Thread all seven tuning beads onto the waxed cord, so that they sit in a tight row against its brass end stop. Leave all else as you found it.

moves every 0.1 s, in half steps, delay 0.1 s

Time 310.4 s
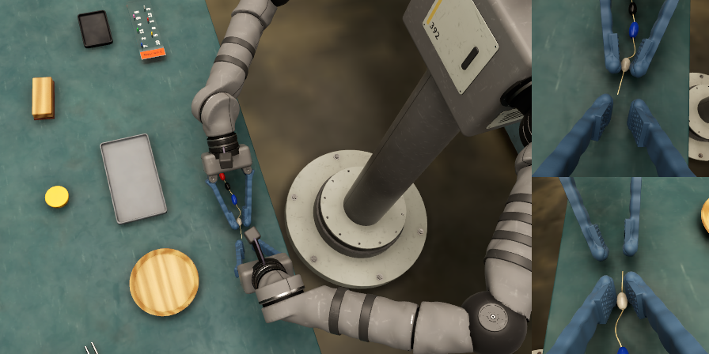C567 R515798345527553420405500468009e529756474 L518798334481579559595500531017e607714282

R500494500 L493496517512506504500
R500498500490498496500 L490502523515506505500
L490508527517508505500
L490510527519508505500
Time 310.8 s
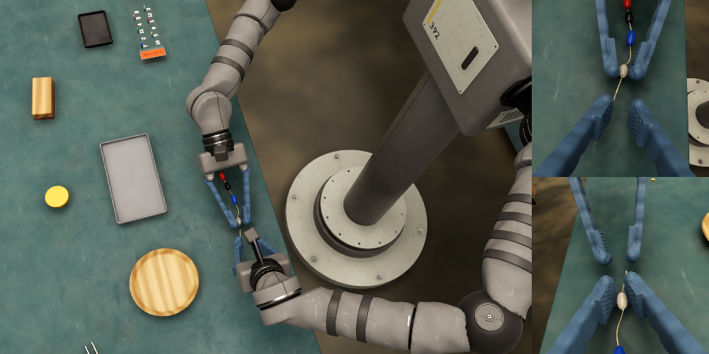C567 R515797345531545416406500465009e531759474 L517798337481574565596500528017e605718283

L492510523515506505500
L493508517512504504500
L496506512508502503500
hold
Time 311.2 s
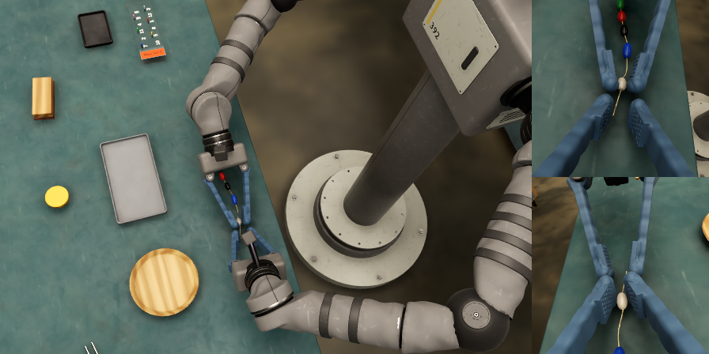C567 R515797345531545416406500465009e531759474 L516799341482568571597500524017e604722285

hold
L500500500500500500483
hold
hold
hold
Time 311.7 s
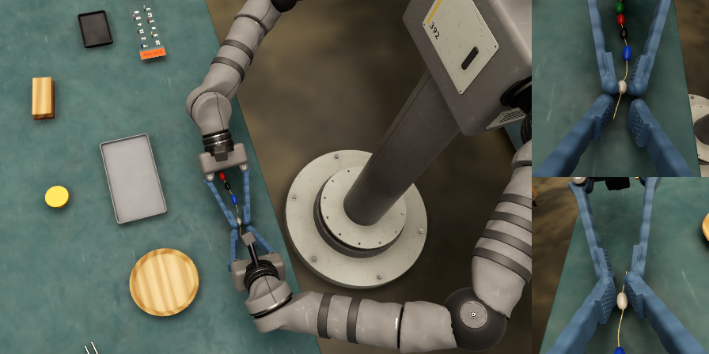C567 R515797345531545416406500465009e531759474 L516800341482567572597500524017e604723285

hold
hold
hold
hold
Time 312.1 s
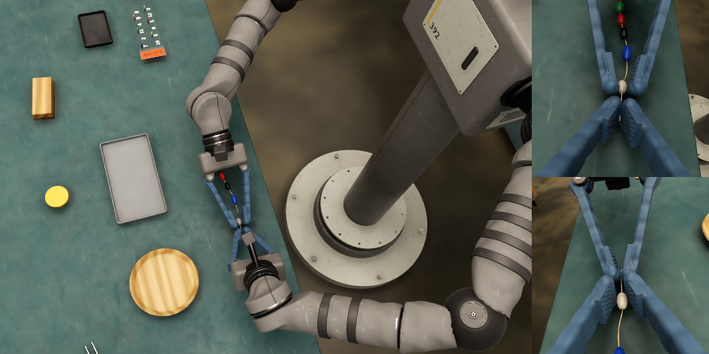C567 R515797345531545416406500465009e531759474 L516800341482567572597500524000e604723285

hold
hold
hold
hold
